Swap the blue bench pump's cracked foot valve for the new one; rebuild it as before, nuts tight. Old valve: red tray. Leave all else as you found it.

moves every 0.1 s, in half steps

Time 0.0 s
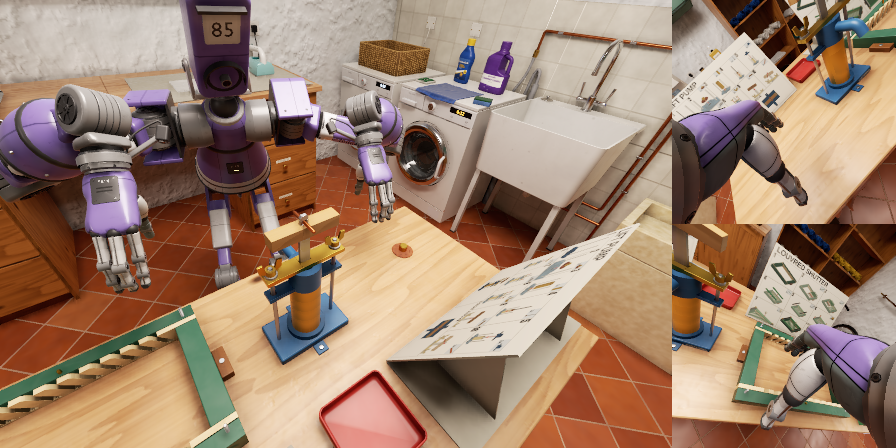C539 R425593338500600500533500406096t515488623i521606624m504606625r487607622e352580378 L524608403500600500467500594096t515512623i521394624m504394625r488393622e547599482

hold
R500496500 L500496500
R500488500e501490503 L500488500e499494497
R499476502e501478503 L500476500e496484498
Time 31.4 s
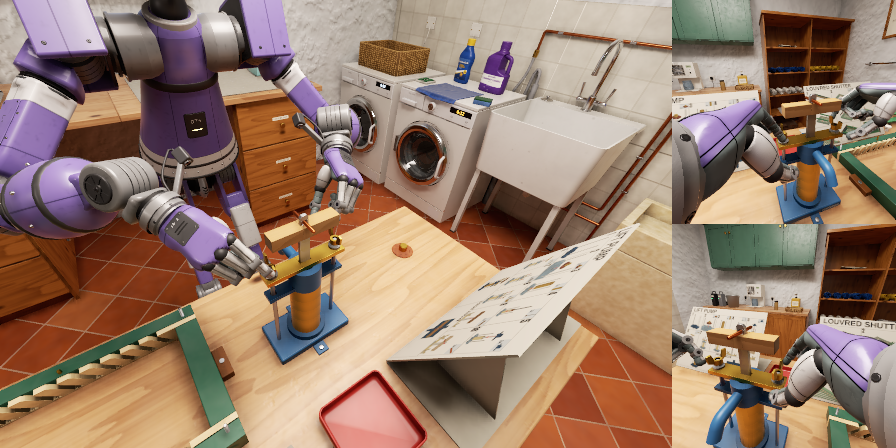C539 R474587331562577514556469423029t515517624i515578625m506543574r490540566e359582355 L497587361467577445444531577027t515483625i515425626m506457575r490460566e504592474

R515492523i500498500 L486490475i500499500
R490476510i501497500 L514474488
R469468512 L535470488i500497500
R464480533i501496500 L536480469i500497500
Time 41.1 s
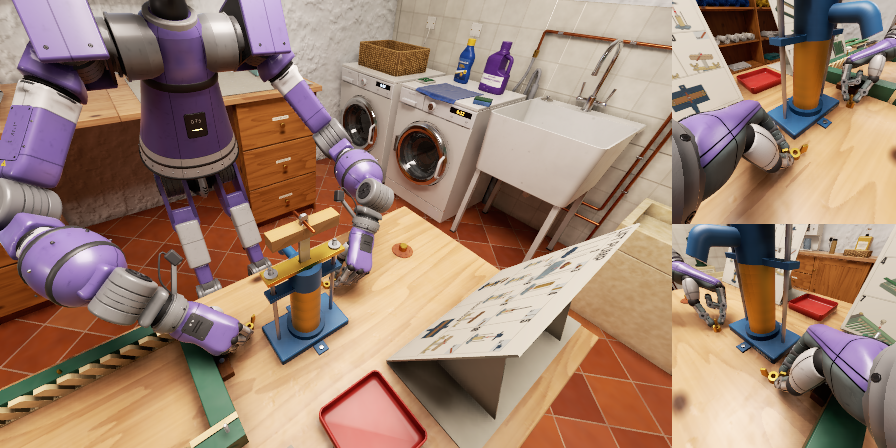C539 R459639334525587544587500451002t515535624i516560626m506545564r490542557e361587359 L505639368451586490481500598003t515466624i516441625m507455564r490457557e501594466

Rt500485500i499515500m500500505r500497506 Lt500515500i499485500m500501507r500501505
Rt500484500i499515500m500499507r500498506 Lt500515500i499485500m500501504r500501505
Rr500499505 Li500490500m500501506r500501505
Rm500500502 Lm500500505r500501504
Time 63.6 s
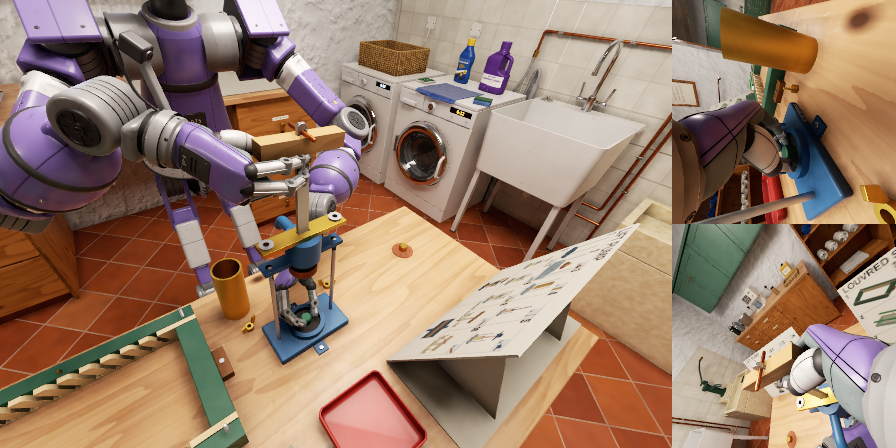C539 R489547338582522554549524416000t511539623i523551625m506555625r490543555e377574348 L490635340540574446581500559019t515471625i521436626m504437626r488435621e511580448

Lt500498500i500501500m500506500r500504500
L499500502t500500499m500506499r500504500
Lt500493498i500505499m500501499r500508500
Lt501487497i500508498m500501498
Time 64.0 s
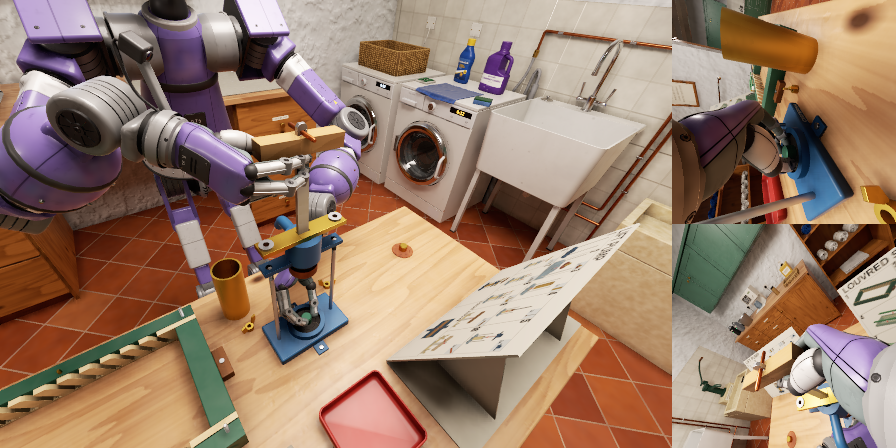C539 R489547338582522554549524416000t512539623i523551625m506555625r490543555e377574348 L490635340540574446581500559017t515471624i521437626m504441626r488441621e510580448

Lt501487497m500502498
Lt501487496i500508497
Lt501486496i500509497m500503499
Lt501485496i500510497
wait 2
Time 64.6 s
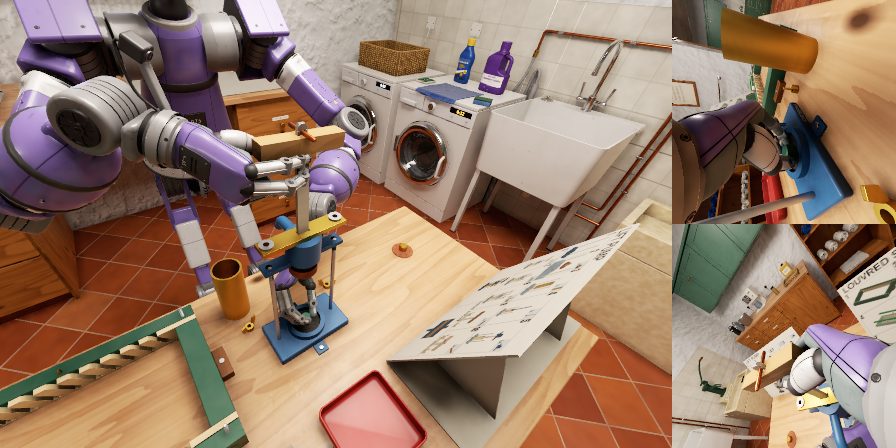C539 R489547338582522554549524416000t512539623i523551625m506555625r490543555e377574348 L490634340540574446581500559014t515468624i521437626m504442625r488446621e511580448

Li499511497
L499492502
L498476503
L494462513t501488496i500510497
L483460537t501491497m501502499
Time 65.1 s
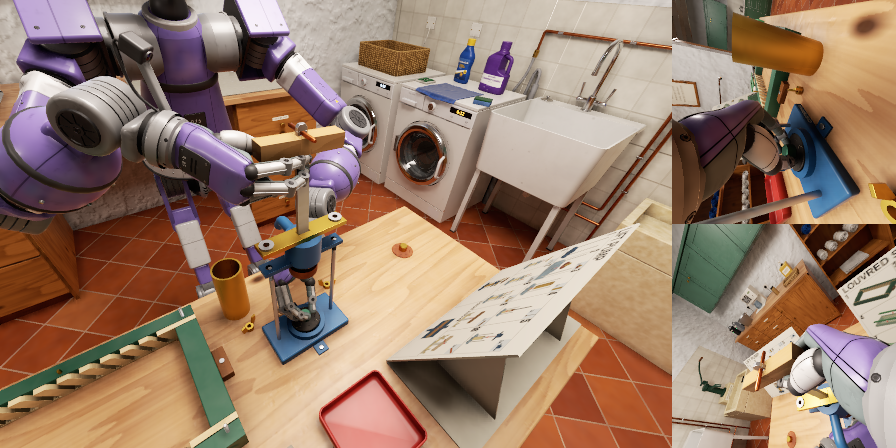C539 R489547338582522554549524416000t512539623i523551625m506555625r490543555e377574348 L490631341540574446581500559014t515468624i521436626m504441625r488446621e512579450

L481466568t501490497
L493472589500496500500t501489497
L521476588500492500500t502487496i499511496
L555484581500486500500t502486496
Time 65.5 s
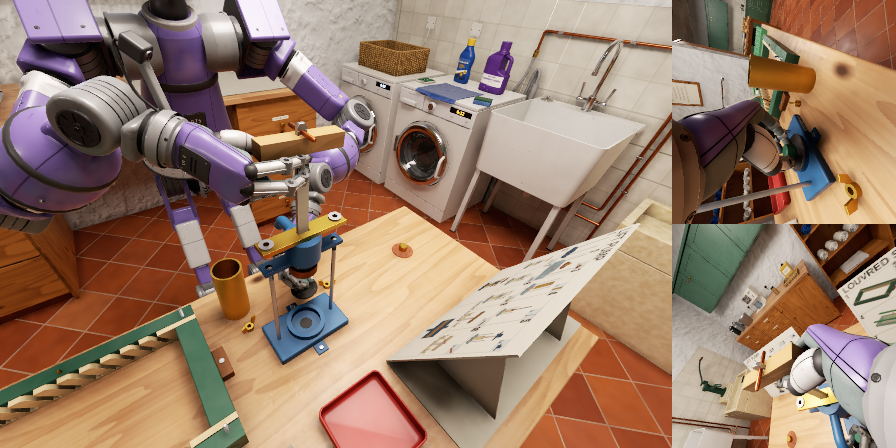C539 R489547338582522554549524416000t511539623i523551625m506555625r490543555e377574348 L489625357541574447579500561014t515468624i522437626m504442625r488446621e516579465

L583490566500482500500
L594496557500482500500
L600504546500482500500
L604516533500482500500
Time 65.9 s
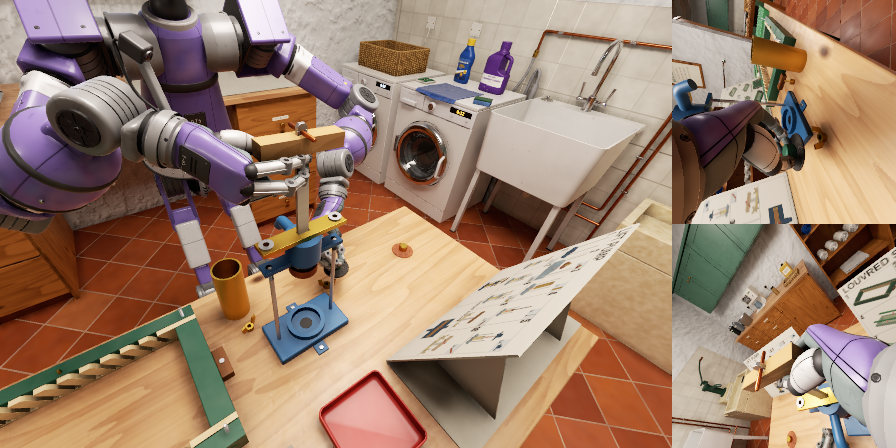C539 R489547338582522554549524416000t511539623i523551625m506555625r490543555e377574348 L508624369547574453571500571014t515468624i522437626m504441625r488446621e520572479

L605526518500482500500
L606534506500482500500
L599536502501484498500
L582536499501486498500
